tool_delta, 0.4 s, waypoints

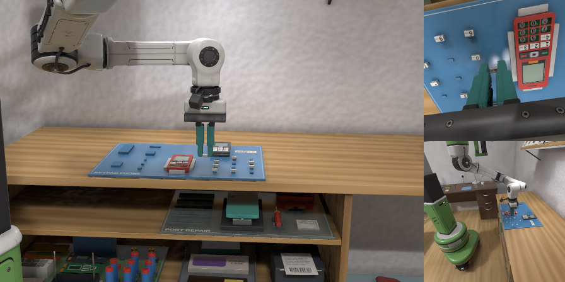R -13 321 1237, 0 100 0, -100 0 5, 12. Base. Camera 366, 0 23 97, 100 -1 0

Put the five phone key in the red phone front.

R529559506500500502498
